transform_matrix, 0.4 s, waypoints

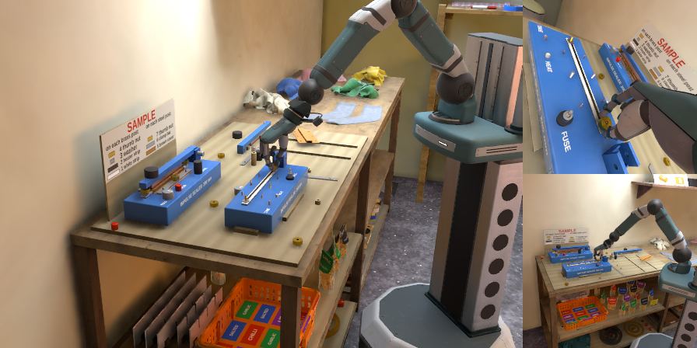R 653 -4 97, 0 0 -100, 100 -3 0, 2, tips 1 34 124, 27 57 125, 7 45 70. Base. Camera 1187 1494 701, -29 -88 -37, -95 31 1
matrix: 0.034 0.999 0.000 0.653 0.999 -0.034 0.002 -0.004 0.002 0.000 -1.000 0.097; gripper: 0.002; thumb: 0.001 0.034 0.124; index: 0.027 0.057 0.125; middle: 0.007 0.045 0.070
base: 0.000 0.000 0.000

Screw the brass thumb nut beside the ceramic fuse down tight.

matrix: 0.036 0.999 0.000 0.653 0.999 -0.036 0.002 -0.005 0.002 0.000 -1.000 0.097; gripper: 0.016; thumb: 0.011 0.025 0.125; index: 0.019 0.067 0.126; middle: 0.007 0.045 0.069
